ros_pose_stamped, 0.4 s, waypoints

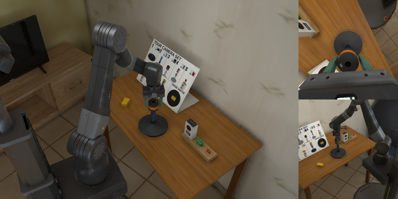R 476 199 163, 0 0 -100, -93 38 0, 66. Base. Camera -45 -709 1165, 35 65 -68, 88 -48 0
pose: {position: {x: 0.4761, y: 0.1991, z: 0.1635}, orientation: {x: -0.558, y: 0.830, z: 0.000, w: 0.000}}
gripper: {position: 0.0658}
base: {forward: 0.0000, left: 0.0000, turn_left: 0.000}

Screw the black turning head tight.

pose: {position: {x: 0.4761, y: 0.1990, z: 0.1635}, orientation: {x: -0.875, y: 0.484, z: 0.000, w: 0.000}}
base: {forward: 0.0007, left: -0.0001, turn_left: 0.000}
